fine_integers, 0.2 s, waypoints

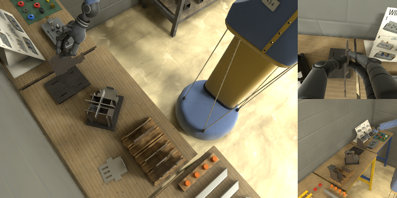R 805 -638 209, 69 -11 -71, -13 -99 4, 0, tips 0 -11 176, 15 10 178, -15 10 178. Base. Camera 1037 78 1187, -34 -24 -91, -70 71 8
80456,-63835,20874,28308,-1608,11509,0,0,-1065,17598,1517,970,17813,-1517,960,17805,0,0,0

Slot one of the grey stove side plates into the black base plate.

82298,-64178,20182,28196,-1545,11547,0,0,1152,16400,1517,-789,16921,-1517,-785,16938,-26,13,-3
